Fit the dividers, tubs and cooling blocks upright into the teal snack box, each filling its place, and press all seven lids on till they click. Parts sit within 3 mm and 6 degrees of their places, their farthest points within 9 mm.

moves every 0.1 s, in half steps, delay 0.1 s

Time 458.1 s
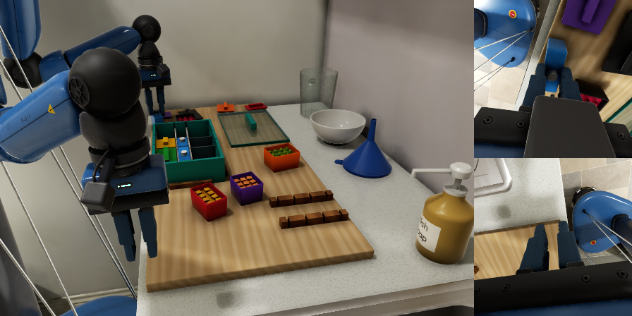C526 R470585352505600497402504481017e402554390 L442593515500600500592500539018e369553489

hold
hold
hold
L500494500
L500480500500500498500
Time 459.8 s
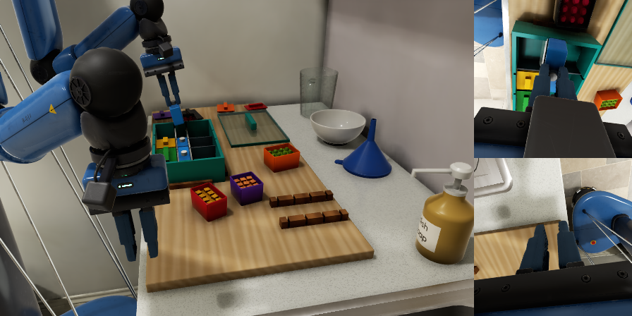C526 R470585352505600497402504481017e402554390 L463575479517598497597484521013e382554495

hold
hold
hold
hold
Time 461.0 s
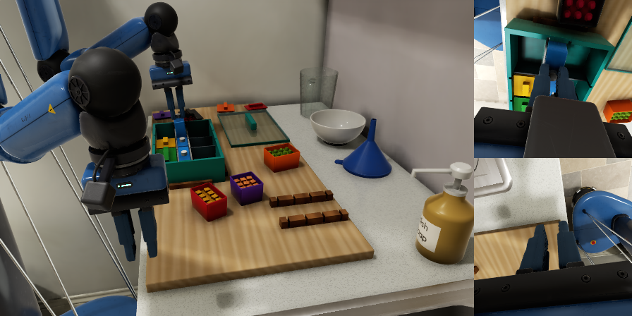C526 R470585352505600497402504481017e402554390 L465584478507600499598494519013e387554494

L504530500501500510500
L504528500502500508500
L502522500
L500516500
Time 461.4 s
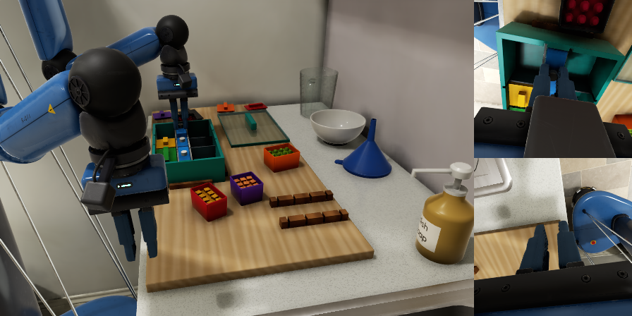C526 R470585352505600497402504481017e402554390 L466590478499600500598501519012e391554493

L498510500500500500500
hold
L500500500
hold
hold
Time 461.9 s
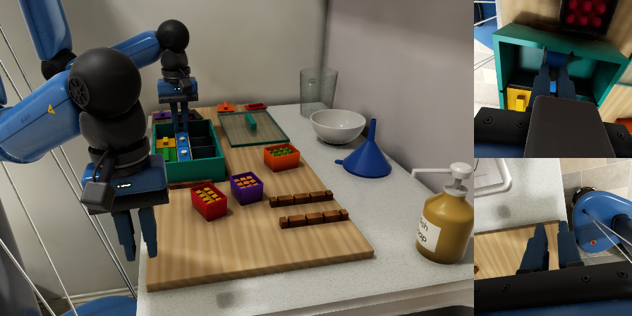C526 R470585352505600497402504481017e402554390 L466592478499600500598501519013e390554493

L500502500500500500510
L500502500500500500507
hold
hold
hold
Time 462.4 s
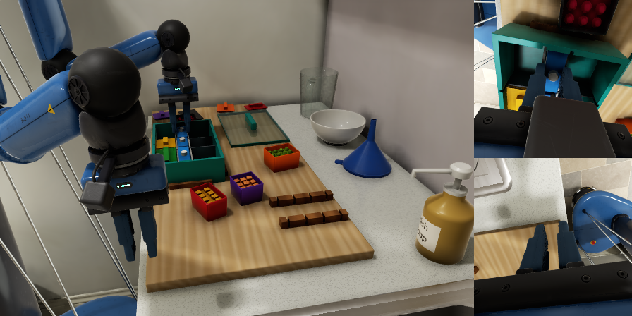C526 R470585352505600497402504481017e402554390 L466592478499600500598501519022e391554493

hold
hold
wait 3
L500492500
L500480500
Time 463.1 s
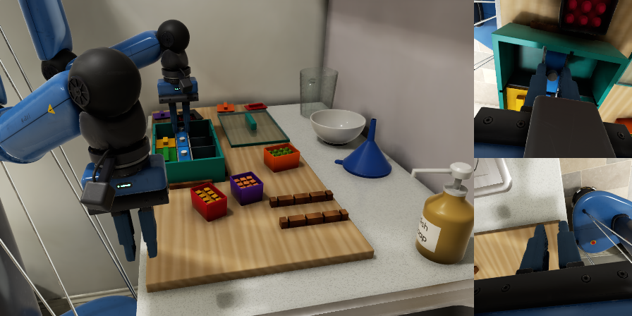C526 R470585352505600497402504481017e402554390 L466592478499600500598501519020e390554493

L500468504498500494500
L505462514497500488510
L512472543499502490500
L524486575502504494500
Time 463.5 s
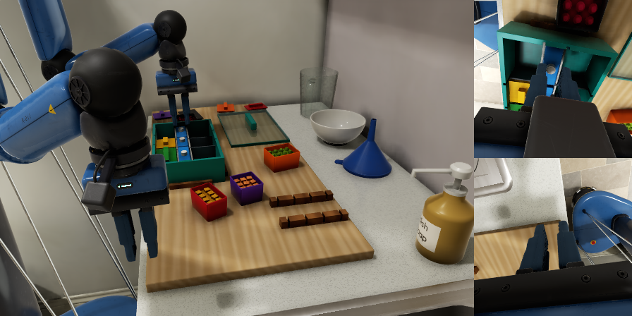C526 R470585352505600497402504481017e402554390 L466586479504600499598497520019e390554494

L536494600502504498500
L543500616502506502500
L543506622502506506500
L543510622502506508500
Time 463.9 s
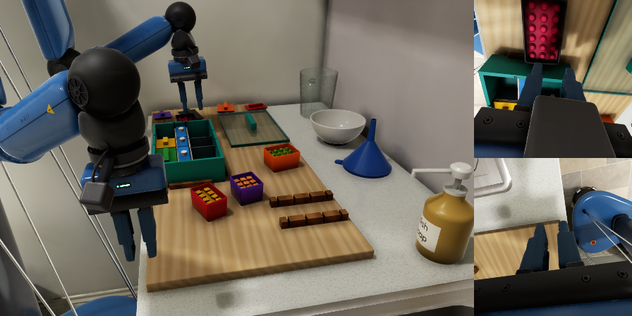C526 R470584352505600497402504481017e402554390 L473584499506600499599494516029e395554495

L543518622502506508500
L541524622502506506500
L541528622502506502500
L541528618502506500500
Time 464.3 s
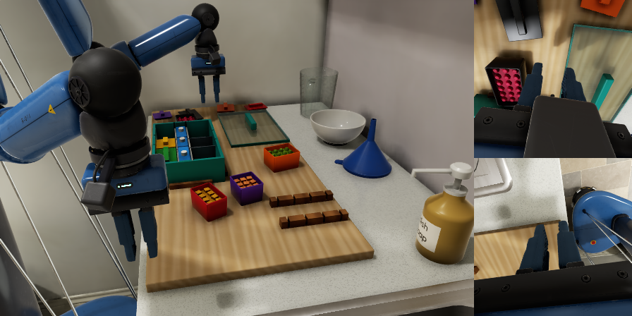C526 R470585352505600497402504481017e402554390 L482588526500600500599500512029e409551503

L536522604502506500500
L531516584502506500500
L519510553
L509504526
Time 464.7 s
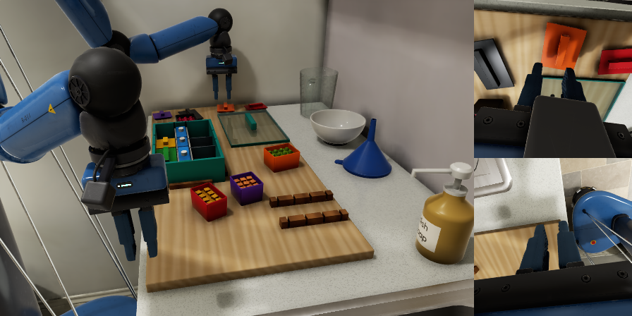C526 R470585352505600497402504481017e402554390 L490593549500600500600500507029e420545513

hold
hold
L500500500
hold
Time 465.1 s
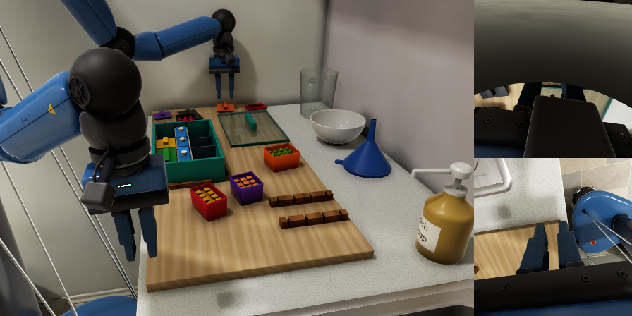C526 R470585352505600497402504481017e402554390 L491594552500600500600500507029e422544515

hold
L500506500
L500512500
L498522500
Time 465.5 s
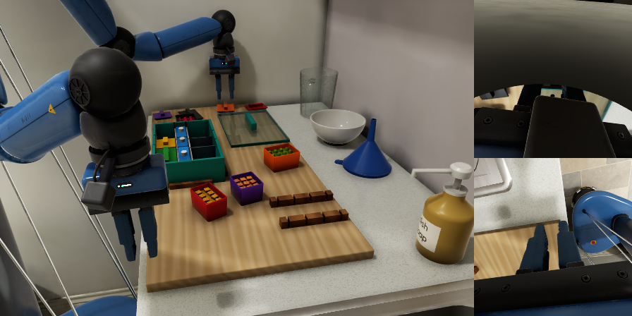C526 R470585352505600497402504481017e402554390 L492595552500600500600500507029e422544515

L498532498
L500532500
L500526500
L500516500
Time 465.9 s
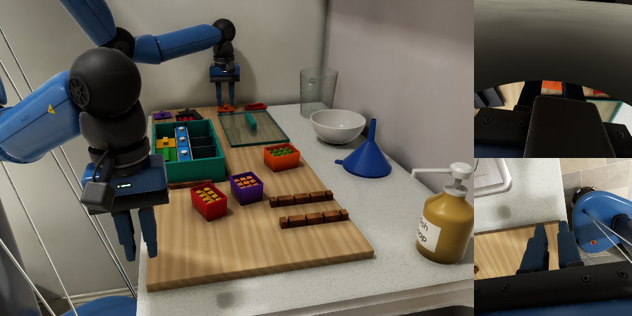C526 R470585352505600497402504481017e402554390 L492601552500600500600500507029e421544514

L500508500
hold
L500502500498500500470
hold
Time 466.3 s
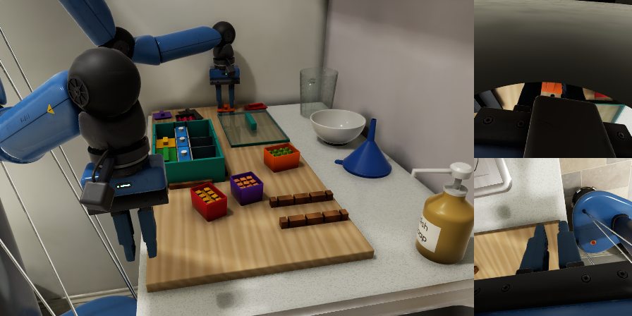C526 R470585352505600497402504481017e402554390 L491603552500600500600500507029e421544514

L500502500500500500500
hold
hold
hold
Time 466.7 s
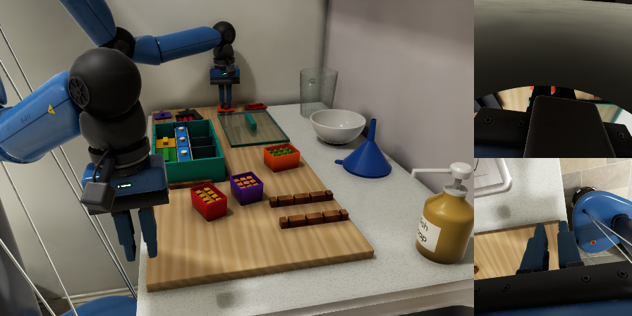C526 R470585352505600497402504481017e402554390 L492602552500600500600500507011e421544514

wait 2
L500494500
L500482500
L500458500
L500438496500502500500
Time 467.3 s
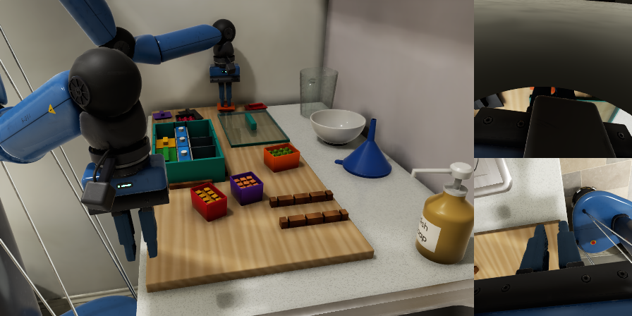C526 R470585352505600497402504481017e402554390 L492600552500600500600500507010e421544514

L507432478500508500500
L516440457500514500500
L526460428500524500500
L535480404500534500500
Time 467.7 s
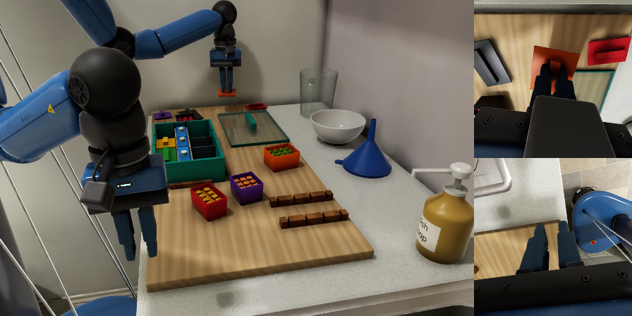C526 R470584352505600497402504481017e402554390 L494586546501600500600499499010e422544513

L540494392500538500500
L542498387498540500500
L542500387498540500500
L540500388500540500500
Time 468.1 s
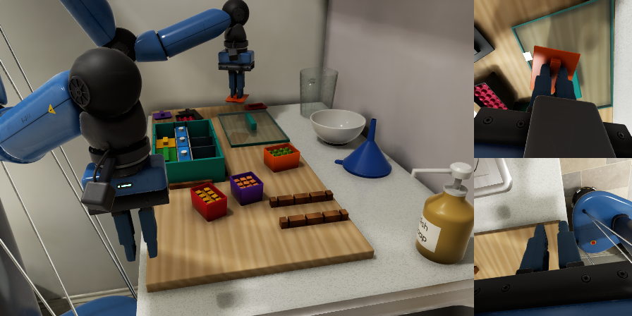C526 R470585352505600497402504481017e402554390 L503585522500600500595500469010e426544505

L540498388500540500500
L540498390498538500500
L542498387498538500500
L542500387500540500500
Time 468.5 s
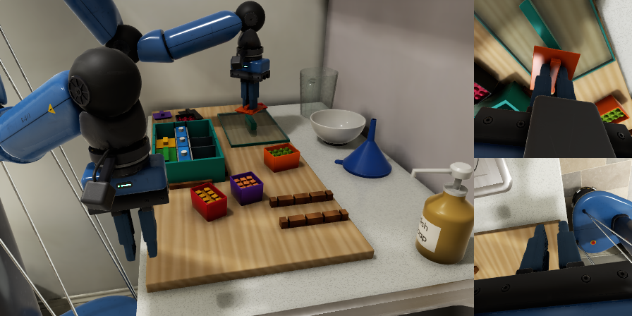C526 R470585352505600497402504481017e402554390 L512585497500600500582500443010e432541496

L542500387500540498500
L540498390498540498500
L540498390498540500500
L538498394500538500500
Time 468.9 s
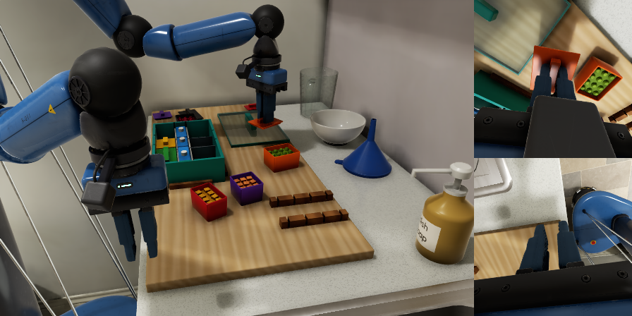C526 R470585352505600497402504481017e402554390 L521585472500600500560500420010e441534486

L533498410500532498500
L526498428498524498500
L516498457498514500500
L507498482500508500500
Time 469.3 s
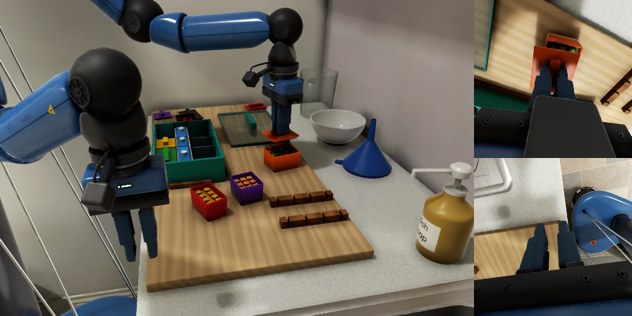C526 R470585352505600497402504481017e402554390 L527585453500600500541500409010e450524476

L502500494
hold
hold
R500500500
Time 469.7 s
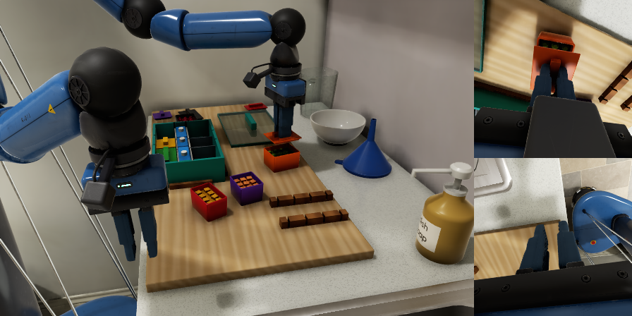C526 R470585352505600497402504481017e402554390 L528585452500600500539500408010e452521474

hold
L500504502
L500508502
L500514502
L500520502
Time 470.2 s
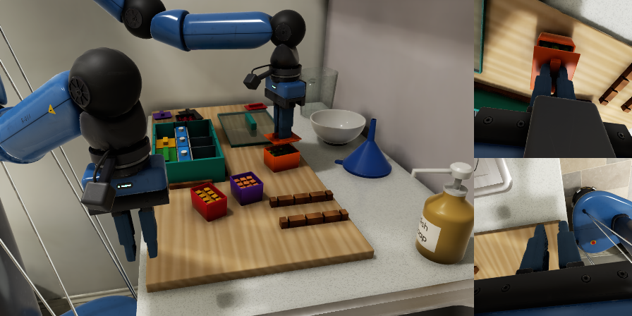C526 R470585352505600497402504481017e402554390 L528586452500600500539500408010e452521475

L500524500
L500524500
L500518500
L500512500
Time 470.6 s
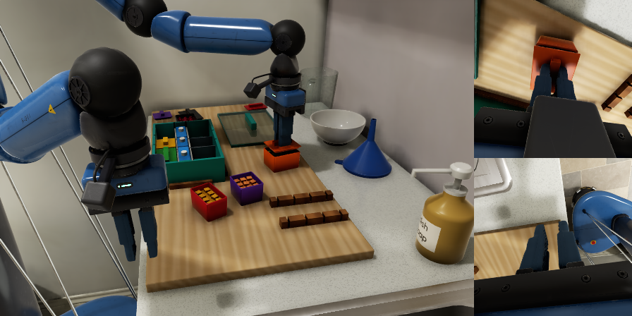C526 R470585352505600497402504481017e402554390 L528591452500600500539500408010e452520474

L500510500
L498512500
L498516500
L498522500
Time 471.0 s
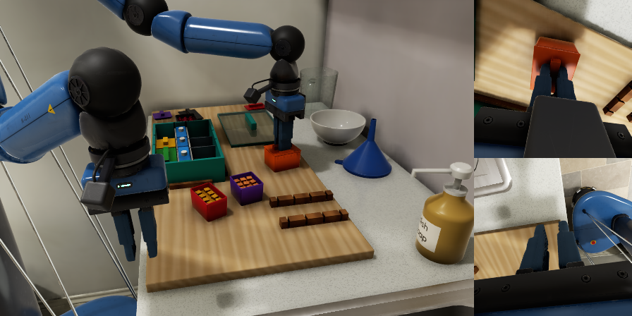C526 R470585352505600497402504481017e402554390 L528593452500600500539500408010e453519474

L498530500
L498536500
L498538500
L498542500
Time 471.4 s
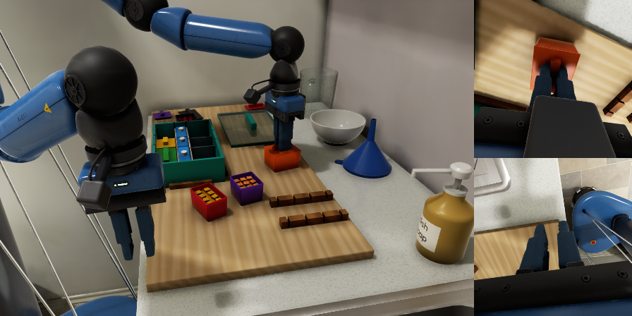C526 R469584352505600497402504481017e402554390 L528593452501600500539500408010e454517474

hold
hold
hold
L498534500
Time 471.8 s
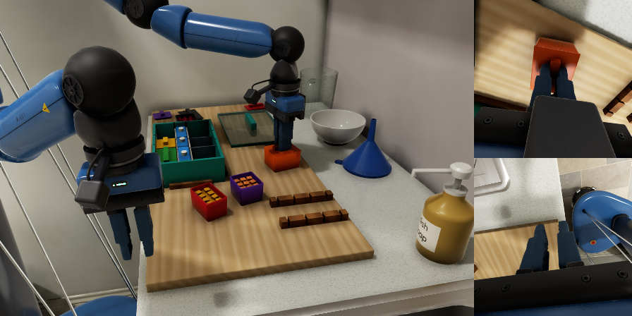C526 R469584352505600497402505481017e402554390 L528593452500600500539500408010e455516474

L498520500
L498492500
L496456500
L492422502500494500500
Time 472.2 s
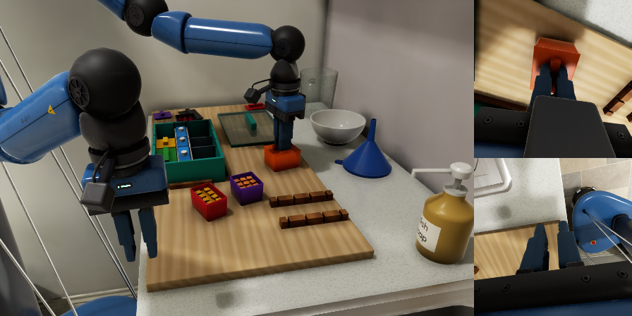C526 R471585352505600497402504481017e402555390 L528592452500600500539500408010e453520474

L478412509500486500500
L453426525500468500500
L428448538500448500500
L413472547500434500500
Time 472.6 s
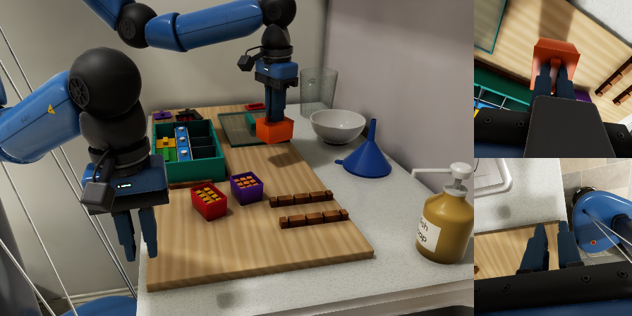C526 R470584352505600497402504481017e402554390 L521575456501600500555500417010e447527476

L405490551498428500500
L401502554494428492500
L399506554491428482500
L393508552491428484500
